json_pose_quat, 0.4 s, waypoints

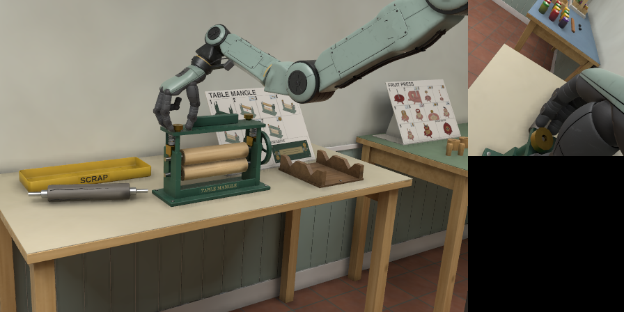R 691 -360 230, 0 0 -100, 87 50 0, 36, tips 20 26 149, 31 81 150, 8 82 150, -14 48 80. Base. Camera 368 1101 558, 11 -96 -27, -99 -12 5
{"arm": {"position": [0.691, -0.360, 0.230], "rotation": [0.002, 0.500, 0.866, 0.001], "gripper": 0.036, "thumb": [0.020, 0.026, 0.149], "index": [0.031, 0.081, 0.150], "middle": [0.008, 0.082, 0.150], "ring": [-0.014, 0.048, 0.080]}, "base": [0.000, 0.000, 0.000]}

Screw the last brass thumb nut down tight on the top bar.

{"arm": {"position": [0.689, -0.361, 0.229], "rotation": [0.001, 0.500, 0.866, 0.001], "gripper": 0.031, "thumb": [0.019, 0.027, 0.149], "index": [0.031, 0.079, 0.150], "middle": [0.008, 0.074, 0.150]}}
